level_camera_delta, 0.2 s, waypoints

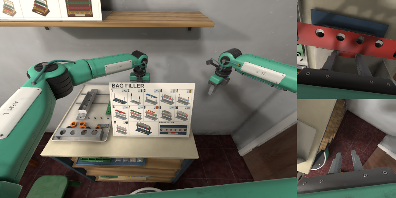R 369 470 511, 0 100 1, 80 0 60, 27. L -49 504 553, -1 100 -6, 100 0 -3, 51. Base. Camera 627, 0 72 69, 100 0 0

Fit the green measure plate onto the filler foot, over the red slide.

R499499500 L494487501501500500500 B500499500
